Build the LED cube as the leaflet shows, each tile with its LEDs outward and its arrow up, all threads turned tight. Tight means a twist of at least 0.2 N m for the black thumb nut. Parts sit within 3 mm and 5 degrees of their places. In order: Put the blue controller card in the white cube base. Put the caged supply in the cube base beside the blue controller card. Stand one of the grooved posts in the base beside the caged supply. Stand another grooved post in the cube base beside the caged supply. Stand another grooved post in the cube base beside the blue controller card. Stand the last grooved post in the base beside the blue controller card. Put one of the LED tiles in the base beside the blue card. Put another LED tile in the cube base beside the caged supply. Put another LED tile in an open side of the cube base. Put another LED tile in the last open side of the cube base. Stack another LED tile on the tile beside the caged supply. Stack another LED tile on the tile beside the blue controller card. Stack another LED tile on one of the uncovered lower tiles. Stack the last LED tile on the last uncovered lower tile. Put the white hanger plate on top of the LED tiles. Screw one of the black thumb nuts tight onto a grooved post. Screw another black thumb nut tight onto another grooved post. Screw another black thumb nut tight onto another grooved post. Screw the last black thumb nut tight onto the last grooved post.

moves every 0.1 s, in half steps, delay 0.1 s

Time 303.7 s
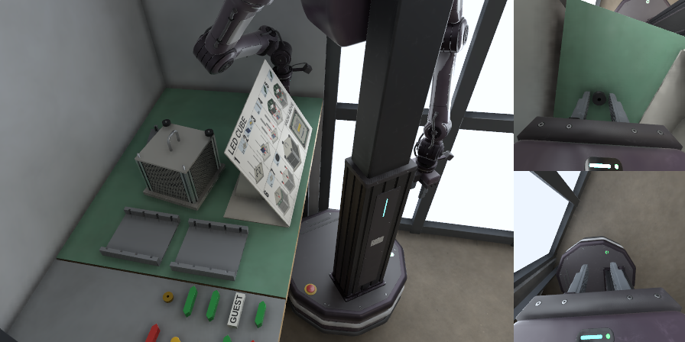C546 R625785487500600500538500407040e623643510 L508724545501600500496500400027e463631487

hold
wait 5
L498486499
L491470498500496500500
L463460500502486501500
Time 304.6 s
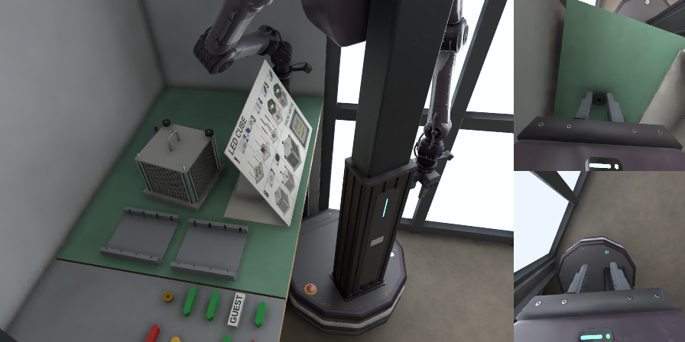C546 R625785487500600500538500407040e623643510 L508723545501600500496500400025e463631487

L433458499500474500500
L408462498500462500500
L390468494499452502500
L387466485500444500500
